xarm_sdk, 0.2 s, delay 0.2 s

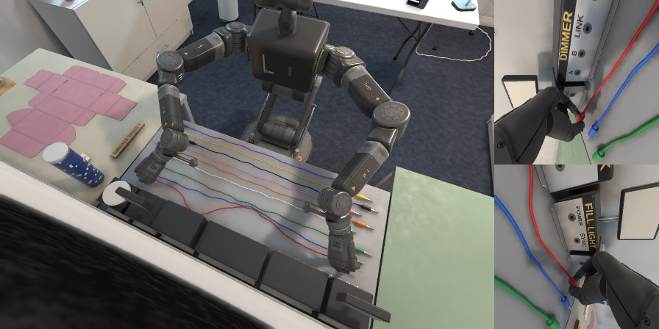R 748 -287 32, 4 -67 -74, 100 6 0, 1, tips 15 36 124, 16 59 126, 6 44 67, -10 40 59, -21 39 53. L 731 475 34, 0 67 -74, -100 1 1, 1, tips 15 -36 124, 16 -59 124, 7 -44 68, -10 -40 60, -21 -40 55. Base. Camera 916 246 789, -43 -24 -87, -43 90 -3
right.set_servo_cartesian([747.7, -287.5, 32.3, -179.9, 41.9, 93.8])
right.set_gripper_position(5)
right.move_thumb(14.8, 36.0, 124.4)
right.move_index(15.6, 58.9, 126.1)
right.move_middle(6.1, 44.2, 67.4)
right.move_ring(-9.6, 39.9, 59.2)
right.move_little(-21.0, 39.5, 53.5)
left.set_servo_cartesian([731.2, 475.2, 34.3, 179.5, 42.2, -91.0])
left.set_gripper_position(6)
left.move_thumb(15.4, -36.0, 123.7)
left.move_index(15.8, -59.3, 124.3)
left.move_middle(6.6, -43.9, 68.3)
left.move_ring(-9.7, -39.9, 60.2)
left.move_little(-20.8, -39.5, 54.8)
base.move(0.0, 0.0, 0.0)

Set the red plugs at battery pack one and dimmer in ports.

right.set_servo_cartesian([691.7, -239.5, 87.7, -180.1, 42.0, 107.5])
right.set_gripper_position(0)
right.move_thumb(16.7, 48.0, 120.8)
right.move_index(17.6, 47.8, 122.0)
right.move_middle(6.1, 45.2, 63.5)
right.move_ring(-9.7, 40.0, 57.9)
right.move_little(-21.1, 40.6, 51.8)
left.set_servo_cartesian([674.2, 435.5, 90.7, 180.3, 42.2, -105.4])
left.set_gripper_position(0)
left.move_thumb(17.1, -48.4, 119.3)
left.move_index(17.8, -48.3, 121.3)
left.move_middle(6.6, -44.0, 63.9)
left.move_ring(-9.7, -40.9, 57.2)
left.move_little(-21.3, -40.5, 51.7)
